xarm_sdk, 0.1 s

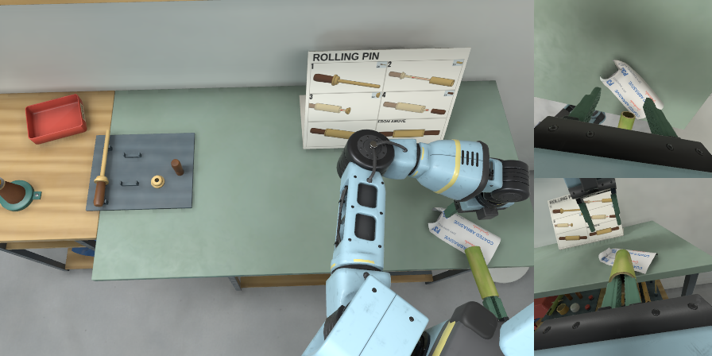R 355 -4 61, 71 67 -19, 69 -73 1, 8. L 475 157 116, 0 -1 -100, 69 -73 1, 72. Base. Camera -76 362 1097, 29 23 -93, 63 -78 0
right.set_servo_cartesian([354.8, -4.4, 61.4, 177.7, -79.1, 45.7])
right.set_gripper_position(59)
left.set_servo_cartesian([475.5, 157.3, 116.0, 179.6, 0.5, 43.5])
left.set_gripper_position(560)
base.move(0.0, 0.0, 0.0)

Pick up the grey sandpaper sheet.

right.set_servo_cartesian([351.5, -2.0, 60.4, 178.4, -79.1, 45.2])
right.set_gripper_position(170)
left.set_servo_cartesian([475.3, 157.4, 114.9, 179.6, 0.5, 43.5])
